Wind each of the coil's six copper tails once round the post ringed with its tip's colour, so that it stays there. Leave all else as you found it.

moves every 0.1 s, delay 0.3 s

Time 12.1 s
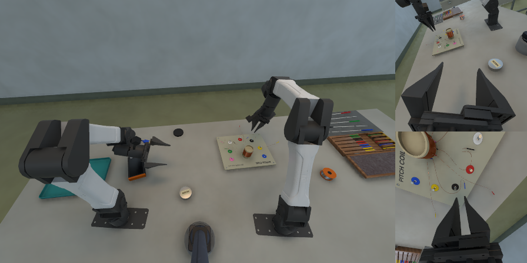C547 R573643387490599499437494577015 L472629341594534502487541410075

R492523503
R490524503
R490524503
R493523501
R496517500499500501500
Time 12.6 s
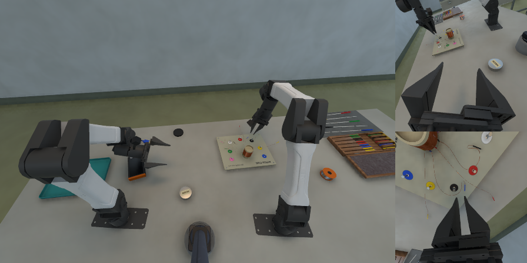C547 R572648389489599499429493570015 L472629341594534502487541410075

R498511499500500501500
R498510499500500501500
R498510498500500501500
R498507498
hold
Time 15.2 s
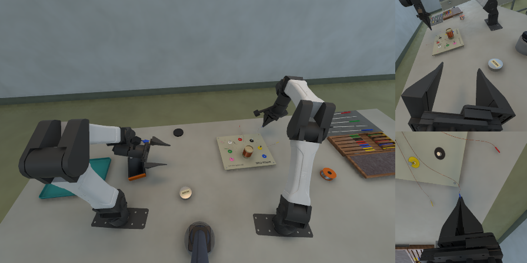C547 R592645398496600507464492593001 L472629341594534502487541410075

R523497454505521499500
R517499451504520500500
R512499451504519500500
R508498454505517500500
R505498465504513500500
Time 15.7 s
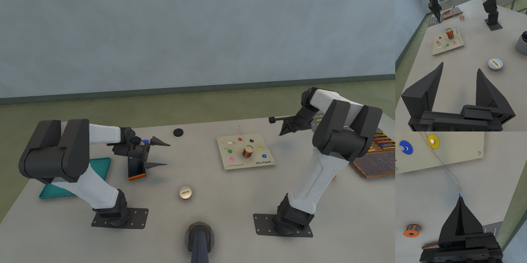C547 R607644380503599516496484599001 L472629341594534502487541410075

R502498481503508500500
hold
hold
hold
R501511496501503501500
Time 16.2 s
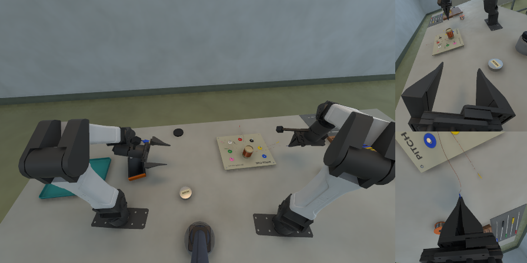C547 R610644364506598519516480597001 L472629341594534502487541410075

R503523493500505501500
R506529492
R509527495501503500500
R509521493502502500500
R506515488501501500500
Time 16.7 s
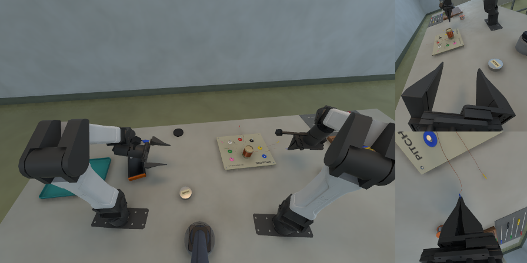C547 R611649362506598519518481596001 L472629341594534502487541410075

R502508484
R499502484
R499497489
hold
hold
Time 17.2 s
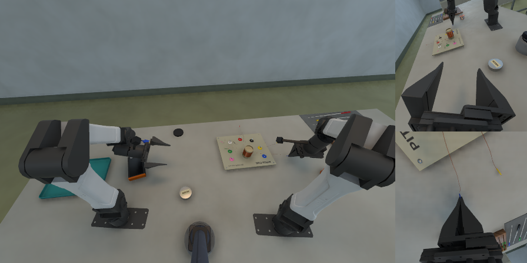C547 R613656358507598519521480596001 L472629341594534502487541410075

R501499500
R502499500
R505499500
R509500501500500500500
hold
hold
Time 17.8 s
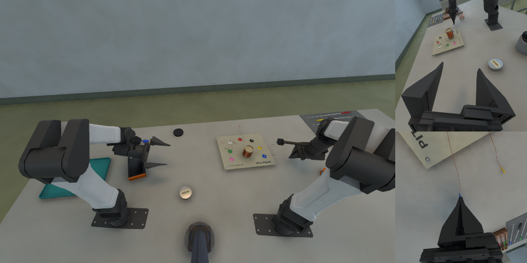C547 R613656356507598520521479596001 L472629341594534502487541410075

hold
R505499503501500499527
hold
hold
hold
R503498503500500500500
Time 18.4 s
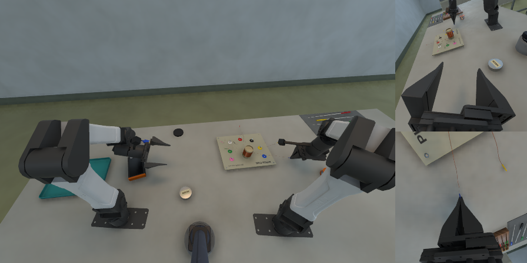C547 R614656356507598519521480596014 L472629341594534502487541410075

R496493504499500505500
R487488505497501511500
R477489508495502516500
R471493510495502518500
R466499511495501517500
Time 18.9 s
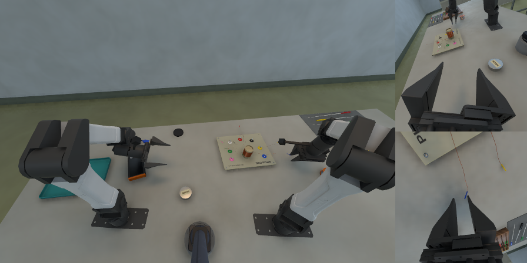C547 R614655356505598518521481596028 L472629341594534502487541410075

R466502510495501516500
R471507509496501513500
R478510507497501510500
R485511504498501506500
R491512502
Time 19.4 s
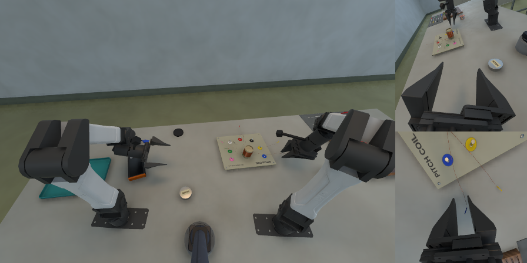C547 R600653359479597510526496596028 L472629341594534502487541410075

R494512500
R494512499
hold
hold
hold
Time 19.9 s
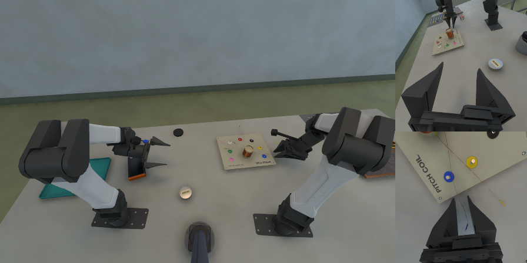C547 R596656361473596509527498596028 L472629341594534502487541410075

hold
hold
hold
hold
hold
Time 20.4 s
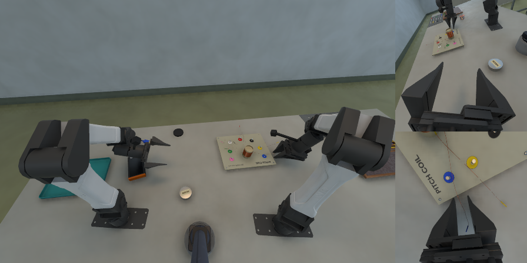C547 R595657361473596509527499596028 L472629341594534502487541410075

hold
R495507499498500502472
hold
hold
hold
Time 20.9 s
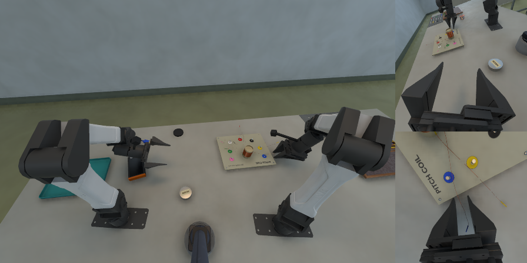C547 R595657361473596509527499596028 L472629341594534502487541410075

R497504500500501501500
hold
R497503499
R500498495499501500500
R502494490498501499500
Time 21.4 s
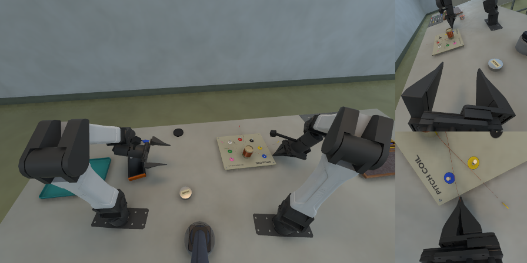C547 R595658361473596508527500596000 L472629341594534502487541410075

R501493487499500498500
R500494486499500496500
R497497483499500493500
R493499481498500489500
R491500481497500487500
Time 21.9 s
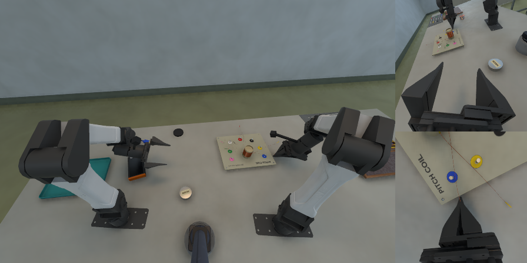C547 R595657359474596507528501596000 L472629341594534502487541410075

R490500484497500488500
R494501489498500492500
R497501494
hold
hold
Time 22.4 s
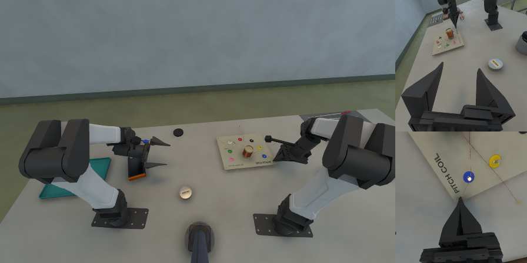C547 R592657352487599504527500596000 L472629341594534502487541410075

hold
R495501493498501496500
R489501489497501493500
R482499490497500490500
R479498495497500487500
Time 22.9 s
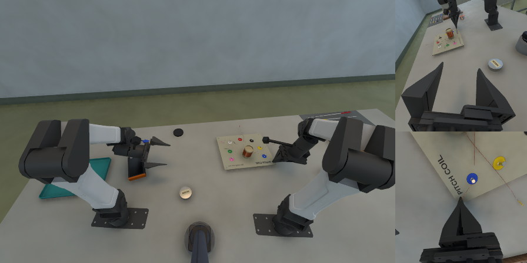C547 R591657351489599503527500596000 L472629341594534502487541410075

R477499500496500487500
R476500503496501488500
R479499508496501489500
R482497514496500491500
R484497517495500494500
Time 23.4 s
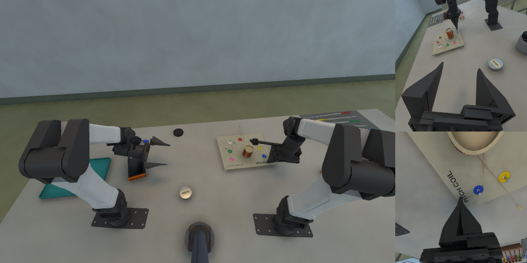C547 R582657349507600499527499596000 L472629341594534502487541410075

R487498518494500498500
R491498519492500502500
R494497520491500505500
R499496522490500507500
R502497523490501509500
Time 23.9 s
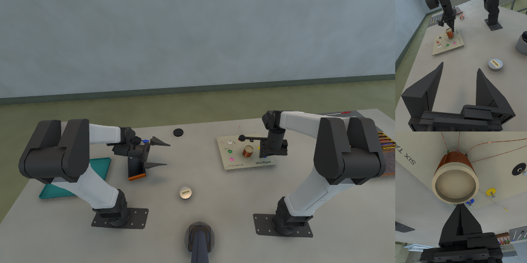C547 R577656356520598494529500596000 L472629341594534502487541410075

R505498525492502512500
R510499526494503515500
R515500526498503516500
R520502525502504515500
R524502522507504513500
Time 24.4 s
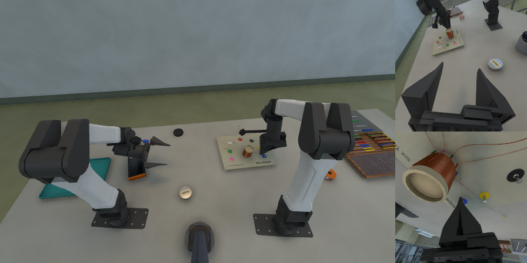C547 R580655360510594469529527592000 L472629341594534502487541410075

R527503519511504510500
R529505514515503507500
R528507508518503504500
R521507501521503501500
R517504497524503496500
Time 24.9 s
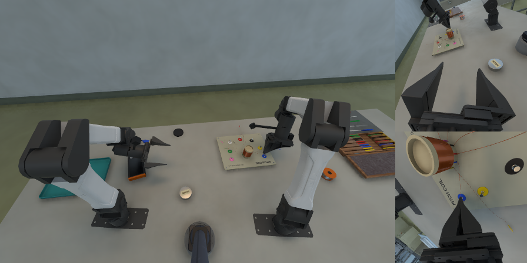C547 R585654361483591463524540588000 L472629341594534502487541410075

R508501491521502494500
R500500486515501494500
R495501486511500494500
R493501486508500495500
R495501489505500496500
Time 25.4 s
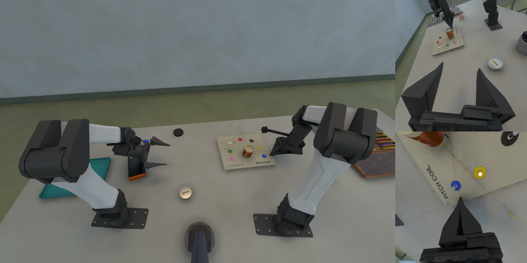C547 R591656359480597487527518595000 L472629341594534502487541410075

R496500494502500498500
hold
hold
hold
hold
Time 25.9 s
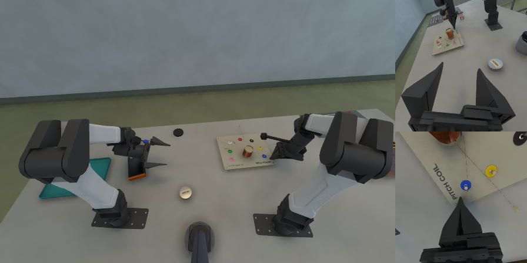C547 R589657355486599499527504596000 L472629341594534502487541410075

hold
hold
hold
hold
hold
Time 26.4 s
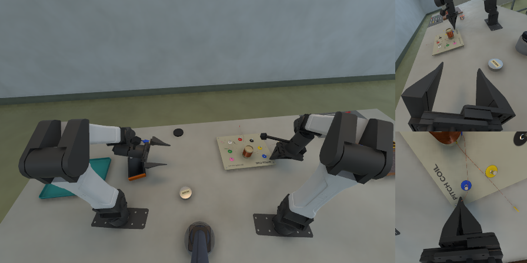C547 R589657355486599499527504596000 L472629341594534502487541410075

hold
hold
R505499503502501502500
R511499508503501505500
R513500510503500506500
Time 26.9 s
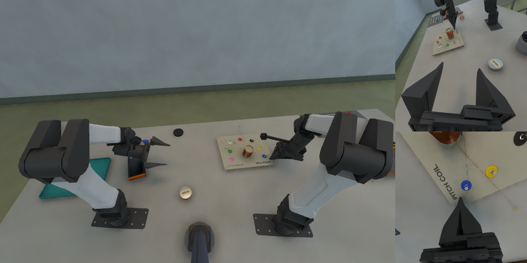C547 R589657355486599499527504596000 L472629341594534502487541410075

R514501510503500505500
R514500508503500505500
R515500507503501504500
R518501507503501503500
R520501506503501501500
